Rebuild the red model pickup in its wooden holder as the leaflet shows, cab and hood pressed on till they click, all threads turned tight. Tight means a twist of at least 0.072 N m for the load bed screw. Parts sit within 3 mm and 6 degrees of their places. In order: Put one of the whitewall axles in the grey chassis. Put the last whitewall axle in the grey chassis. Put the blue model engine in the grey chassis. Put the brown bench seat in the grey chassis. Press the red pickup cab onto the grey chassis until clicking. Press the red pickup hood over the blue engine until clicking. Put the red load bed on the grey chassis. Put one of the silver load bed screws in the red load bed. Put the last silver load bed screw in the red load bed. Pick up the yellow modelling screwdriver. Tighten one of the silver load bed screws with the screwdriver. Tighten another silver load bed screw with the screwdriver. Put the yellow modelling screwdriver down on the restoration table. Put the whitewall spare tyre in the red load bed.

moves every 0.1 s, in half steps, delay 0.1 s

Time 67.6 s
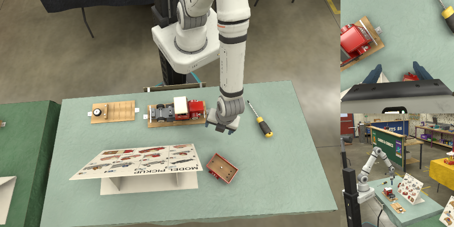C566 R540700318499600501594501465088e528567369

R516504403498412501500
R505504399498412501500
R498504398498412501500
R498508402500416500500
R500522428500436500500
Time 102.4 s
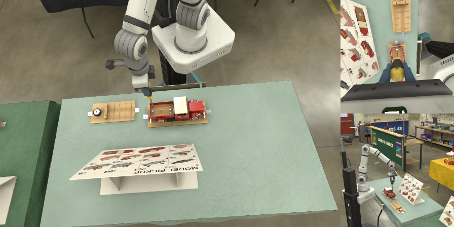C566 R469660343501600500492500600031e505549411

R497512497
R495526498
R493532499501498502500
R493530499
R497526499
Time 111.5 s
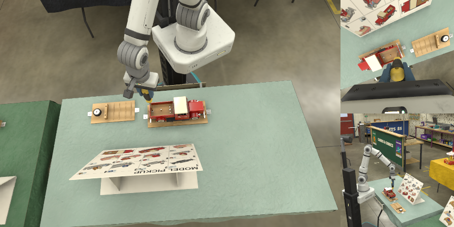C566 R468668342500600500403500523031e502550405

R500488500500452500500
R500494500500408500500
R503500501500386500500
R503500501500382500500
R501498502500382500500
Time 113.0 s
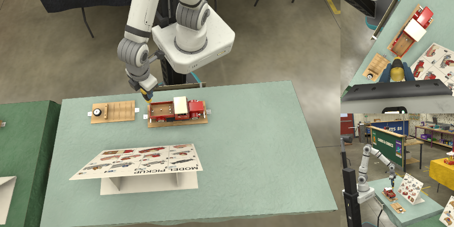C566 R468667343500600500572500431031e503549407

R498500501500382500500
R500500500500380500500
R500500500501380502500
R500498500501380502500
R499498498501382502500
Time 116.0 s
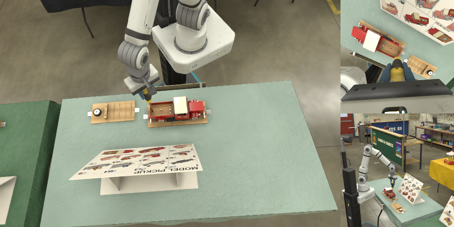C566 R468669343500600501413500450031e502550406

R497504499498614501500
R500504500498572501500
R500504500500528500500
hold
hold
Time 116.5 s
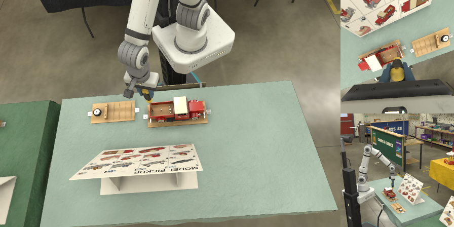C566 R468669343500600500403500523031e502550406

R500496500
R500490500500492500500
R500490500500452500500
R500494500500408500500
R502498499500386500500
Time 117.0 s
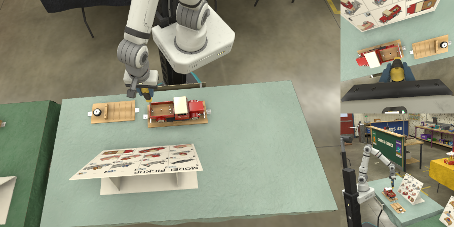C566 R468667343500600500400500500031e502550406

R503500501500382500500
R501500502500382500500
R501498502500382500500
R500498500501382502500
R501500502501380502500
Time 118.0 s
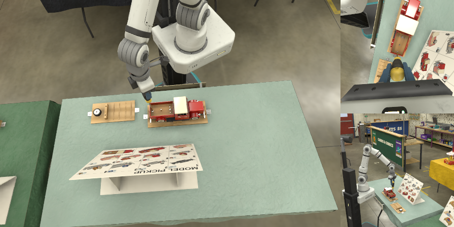C566 R468667343500600500556500417031e503550407

R498498501500380500500
R498498501500382500500
R498500501501382502500
R500500500501380502500
R500500500501380502500
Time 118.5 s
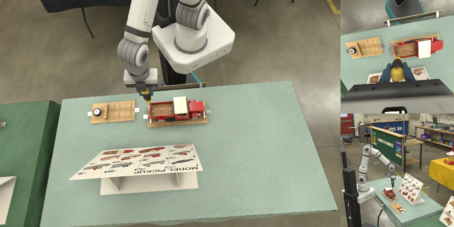C566 R468667343500600500599500511031e503550407

R497498499501382502500
R499498498501382502500
R499500498500380500500
R500502500500388500500
R500506500500430500500
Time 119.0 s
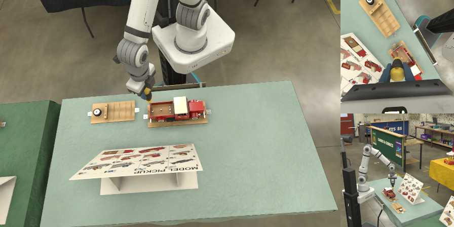C566 R468667343500600500546500589031e503550407

R500512500500482500500
R500510500500544500500
R500504500500592500500
R501504502500614500500
R501504502500620500500
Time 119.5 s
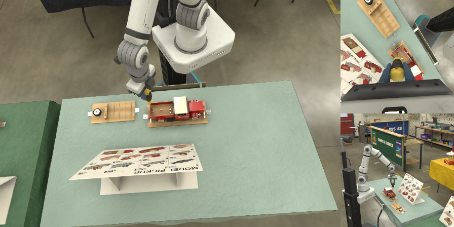C566 R468669343500600500557500582031e502550406

R501504502499620498500
R501504502499620498500
R502504499499622498500
R502504499500622500500
R502504499499620498500
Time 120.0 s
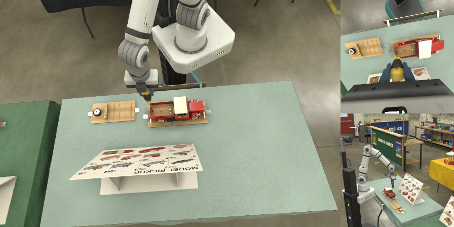C566 R468669343500600500599500488031e502550406

R502504499499620498500
R502504499499622498500
R501504497499622498500
R501504497499622498500
R499504498499620498500
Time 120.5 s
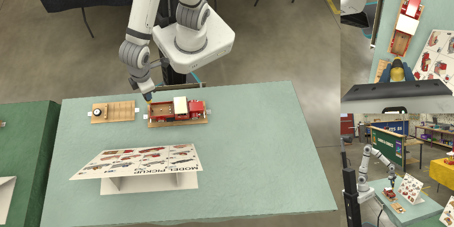C566 R468669343499600500546501411031e502550406

R499504498497620499500
R500504500497622499500
R501504497498622501500
R499504498500622500500
R499504498499620498500
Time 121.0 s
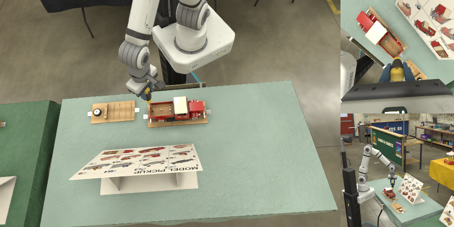C566 R468669343500600501434500425031e502550406

R497504499497620499500
R499504498498622501500
R499504498500614500500
R499504498500572500500
R498502501498530501500
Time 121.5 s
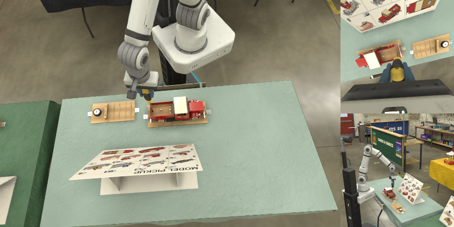C566 R468669342500600501402500518031e502550405

R500496500
R500490500500494500500
R500490500500452500500
R500494500500408500500
R500498500501386502500
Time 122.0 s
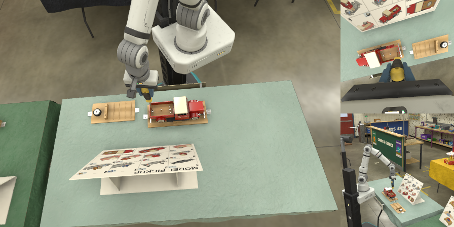C566 R468667343500600500400500501031e502550406

R502500499501382502500
R503500501500380500500
R501498502500380500500
R499498503500382500500
R501500502500382500500
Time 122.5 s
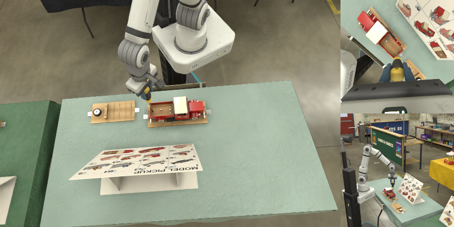C566 R468667343500600500453500412031e503550407

R501500502500382500500
R499500503501380502500
R498500501501380502500
R500500500501380502500
R500498500503382501500
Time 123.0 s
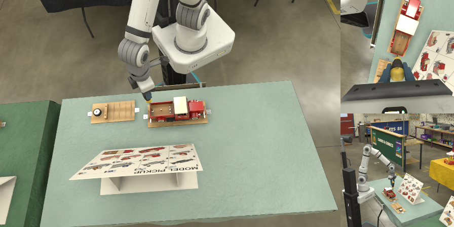C566 R468667343500600500556500417031e503550407

R498498501503382501500
R498500501500380500500
R498500501500380500500
R498500501500382500500
R499498498501382502500
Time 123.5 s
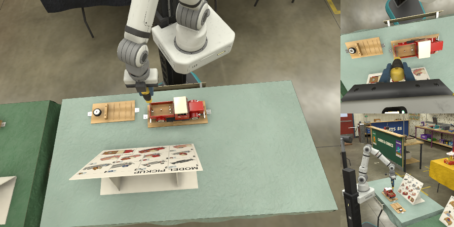C566 R468667343500600500599500511031e503550407

R499500498501380502500
R500498500500380500500
R500500500500382500500
R499500498500390500500
R499508498500428500500
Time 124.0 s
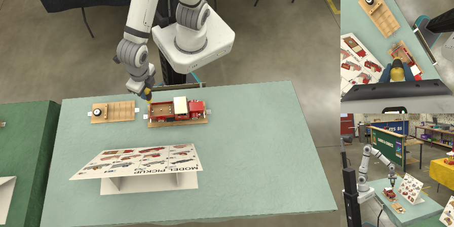C566 R468667343500600500546500589031e502550407

R500512500
R500510500
R501504502
R500504500500500500500
hold
R500504500500508500500
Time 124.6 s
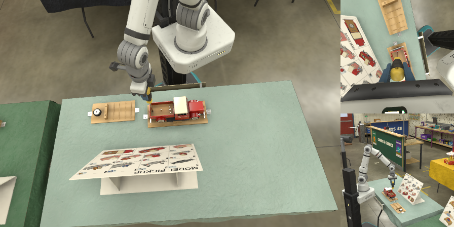C566 R468669343500600500516500599031e502550406

R501504502500548500500
R501504502500592500500
R501504502500616500500
R501504502500622500500
R501504502500622500500
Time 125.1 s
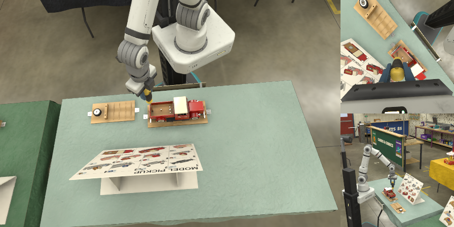C566 R468669343500600500565500576031e502550406

R500504500499620498500
R500504500499620498500
R502504499499622498500
R502504499500622500500
R502504499499622498500
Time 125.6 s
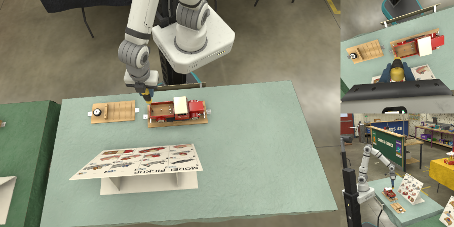C566 R468669343500600500598500478031e502550406

R502504499499622498500
R502504499499622498500
R501504497499620498500
R501504497499620498500
R499504498499622498500
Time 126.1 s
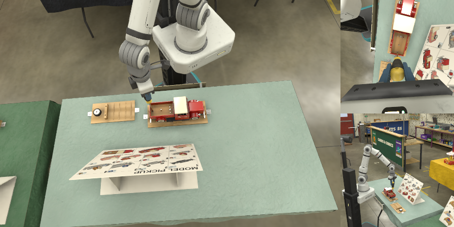C566 R468669343500600500536500407031e502550406

R499504498497622499500
R499504498498622501500
R499504498498622501500
R499504498498622501500
R499504498498620501500
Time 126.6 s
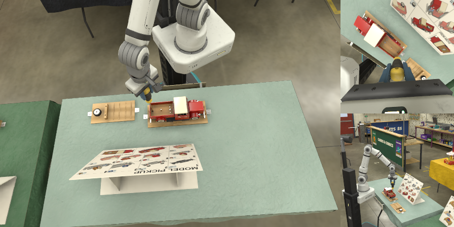C566 R468669343500600501426501433031e502550405

R497504499498620501500
R497504499498614501500
R497504499498574501500
R500504500500530500500
R500496500
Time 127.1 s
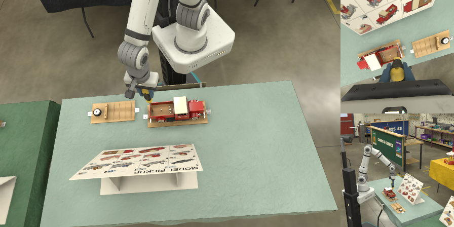C566 R468669343500600500402500521031e502550405

R500490500498494501500
R500490500498452501500
R501494502501408502500
R500498500503386501500
R502500499500382500500
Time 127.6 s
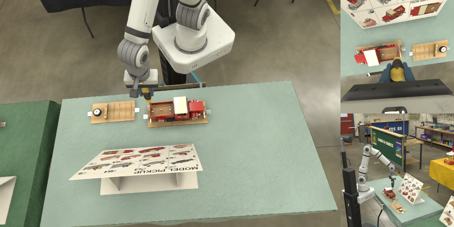C566 R468667343500600500400500500031e503550407

R501500502500382500500
R501500502500382500500
R501500502501380502500
R500500500501380502500
R501498502500380500500
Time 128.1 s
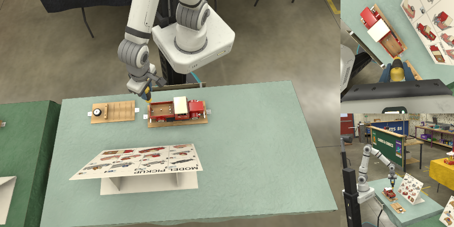C566 R468668343500600500462500407031e503550407

R501498502502382499500
R498500501501382502500
R498500501501380502500
R498500501501380502500
R498498501500382500500
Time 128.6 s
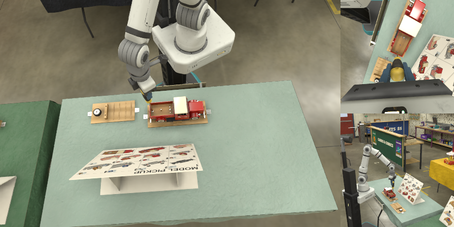C566 R468668343500600500556500417031e503550407

R500500500500382500500
R500500500501380502500
R498500501501380502500
R498498501501380502500
R499498498501382502500
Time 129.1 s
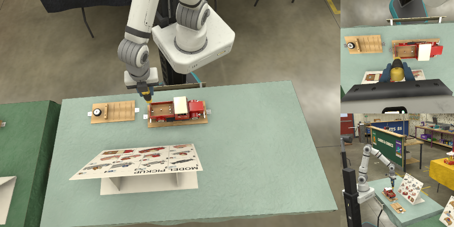C566 R468668343500600500598500522031e503550407

R499500498501382502500
R499500498500380500500
R500500500500388500500
R500506500500430500500
R500512500500482500500
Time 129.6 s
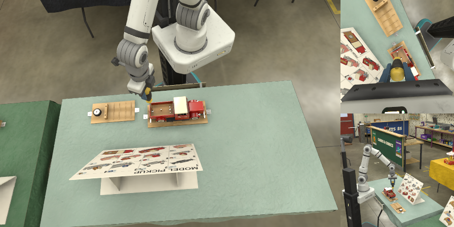C566 R467668343500600500536500593031e502550407

R500510500500544500500
R501504502500592500500
R501504502500614500500
R501504502500620500500
R500504500499622498500
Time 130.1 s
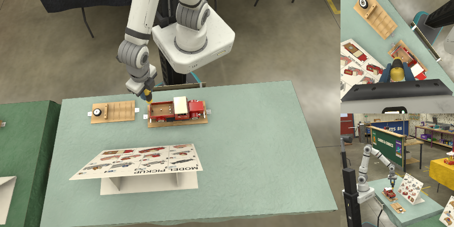C566 R468669343500600499565501576031e502550406

R500504500499622498500
R502504499499620498500
R502504499499620498500
R502504499499622498500
R502504499499622498500
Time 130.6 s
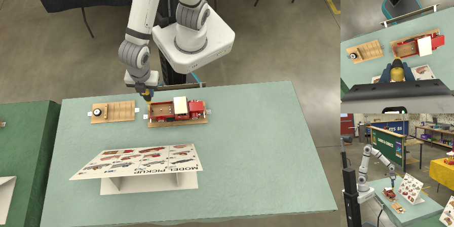C566 R468669343500600500599500489031e502550406

R502504499499620498500
R502504499499620498500
R501504497499622498500
R501504497499622498500
R501504497499622498500
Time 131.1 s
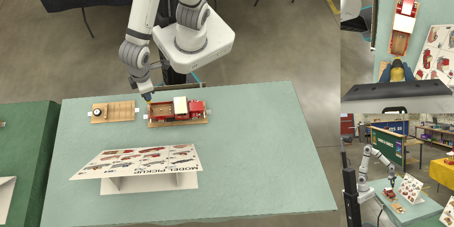C566 R468669343500600500525500403031e502550406

R499504498497620499500
R499504498497620499500
R499504498498622501500
R499504498500622500500
R499504498498622501500
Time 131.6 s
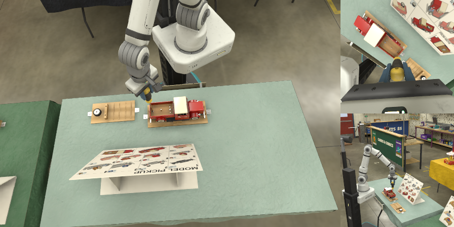C566 R468669343500600500426500433031e502550405

R497504499498622501500
R497504499498612501500
R497504499500572500500
R499504498500530500500
R500504500
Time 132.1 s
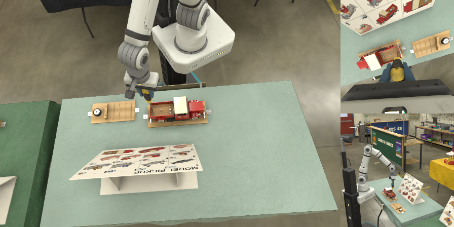C566 R468669343501600500402500521031e502550405

hold
hold
R500496500
R500490500498492501500
R500490500498452501500
R501494502501408502500
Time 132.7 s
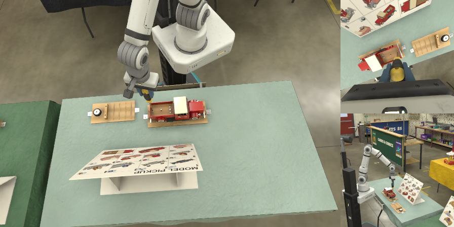C566 R468669343500600500403500523031e502550406

R500498500503386501500
R502500499502382499500
R501500502500382500500
R501500502500382500500
R501498502500380500500
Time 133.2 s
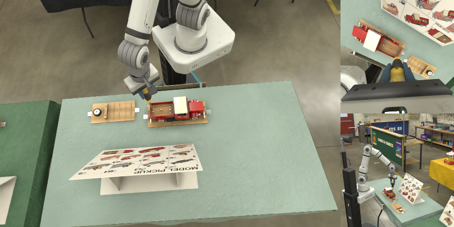C566 R468668343500600500427500432031e502550406

R500500500500380500500
R498500501500382500500
R499500503501382502500
R501498502501380502500
R501498502501380502500
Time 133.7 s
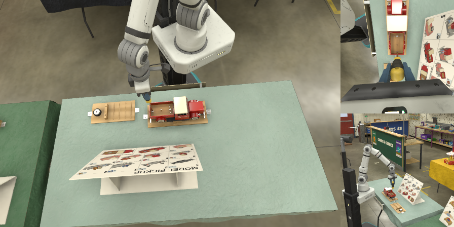C566 R468668343500600500515500401031e503550407

R498500501500380500500
R498500501500382500500
R497500499501382502500
R500498500501380502500
R500500500501380502500
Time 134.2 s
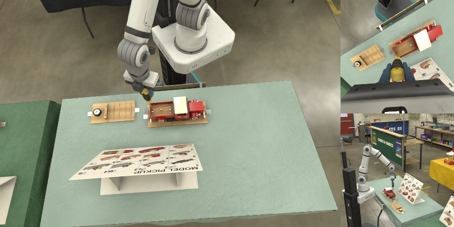C566 R468668343500600500598500478031e503550407

R499500498501382502500
R499500498501382502500
R499498498500380500500
R498498501500380500500
R498500501500390500500
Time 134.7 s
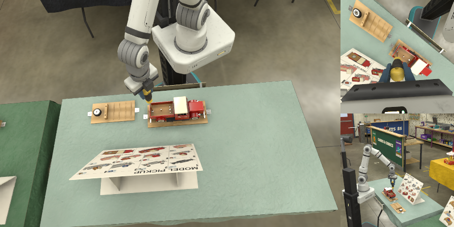C566 R468668343500600500564500577031e502550407

R500508500501430502500
R500514500500480500500
R500510500500540500500
R500504500500586500500
R501504502500608500500
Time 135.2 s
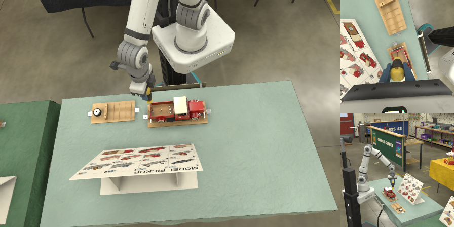C566 R467669343500600499529500596031e502550406

R501504502500614500500
R501504502499616498500
R500504500499614498500
R502504499499614498500
R502504499500614500500
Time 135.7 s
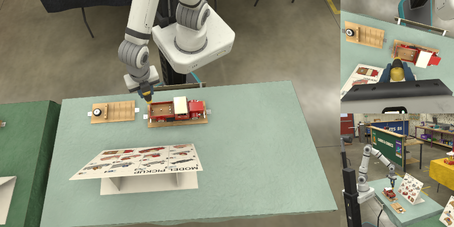C566 R468669343500600499596500528031e502550406

R502504499499614498500
R502504499499614498500
R502504499499616498500
R501504497499614498500
R501504497499614498500
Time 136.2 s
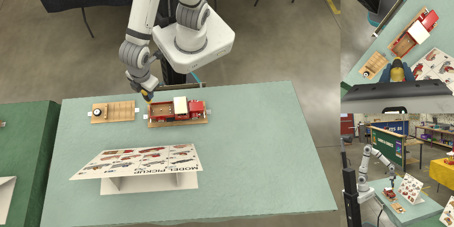C566 R468669343499600500573501432031e502550406

R501504497499614498500
R501504497497614499500
R499504498497614499500
R499504498497616499500
R499504498499612498500
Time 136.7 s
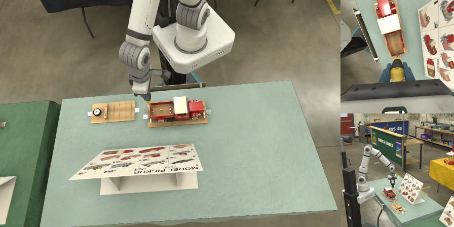C566 R468669343500600500480500402031e502550405

R499504498500592500500
R499504498498568501500
R500504500498546501500
R499504498498532501500
R499504498500520500500
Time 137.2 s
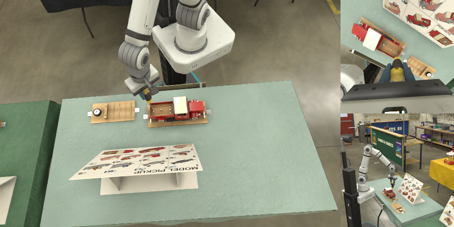C566 R468669343500600500421500439031e502550405

hold
hold
hold
R500504500498496501500
R500502500498488501500
R500498500498488501500
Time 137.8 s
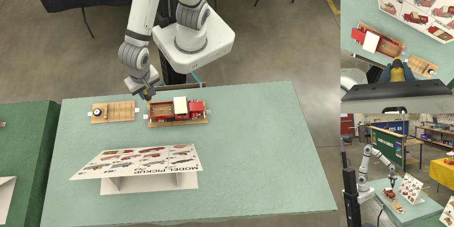C566 R468669343500600501417501444031e502550405

R499492498500494500500
R499486498500498500500
R500486500
hold
R500496500
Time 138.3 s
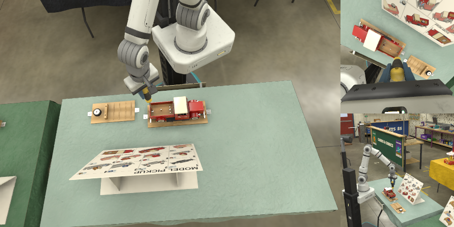C566 R468667343500600500421500439031e503550407

hold
hold
R501474502500496500500
R502448504500488500500
R508432512500458500500
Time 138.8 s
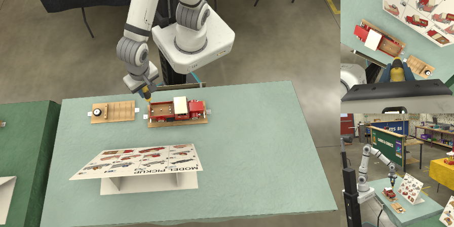C566 R468663343500600500422500437031e503549408

R512434521500424500500
R516456526501402502500
R518480529501394502500
R519496527502388499500
R517500523502388499500
